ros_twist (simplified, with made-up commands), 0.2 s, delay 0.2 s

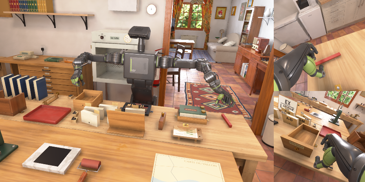R 433 -381 104, 16 33 -93, 98 0 17, 30, tips 16 16 107, 16 79 108, 6 43 74, -10 40 66, -21 39 60. L 497 655 87, 29 4 -96, 15 -99 1, 31, tips 16 -15 108, 16 -79 108, 6 -43 74, -10 -40 66, -21 -39 60. Base. Camera 1781 323 643, -92 -18 -36, -21 98 3

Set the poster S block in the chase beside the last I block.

right_twist: {linear: {x: -0.020, y: -0.187, z: -0.071}, angular: {x: -0.02, y: 0.18, z: 0.07}}
right_gripper: {position: 0.030}
right_thumb: {thumb_x: 0.000, thumb_y: 0.000, thumb_z: 0.000}
right_index: {index_x: 0.000, index_y: 0.000, index_z: 0.000}
right_middle: {middle_x: 0.000, middle_y: 0.000, middle_z: 0.000}
right_ring: {ring_x: 0.000, ring_y: 0.000, ring_z: 0.000}
right_little: {little_x: 0.000, little_y: 0.000, little_z: 0.000}
left_twist: {linear: {x: 0.000, y: -0.002, z: 0.001}, angular: {x: 0.00, y: 0.00, z: 0.00}}
left_gripper: {position: 0.031}
left_thumb: {thumb_x: 0.000, thumb_y: 0.000, thumb_z: 0.000}
left_index: {index_x: 0.000, index_y: 0.000, index_z: 0.000}
left_middle: {middle_x: 0.000, middle_y: 0.000, middle_z: 0.000}
left_ring: {ring_x: 0.000, ring_y: 0.000, ring_z: 0.000}
left_little: {little_x: 0.000, little_y: 0.000, little_z: 0.000}
cmd_vel: {linear: {x: 0.000, y: 0.000}, angular: {z: 0.00}}
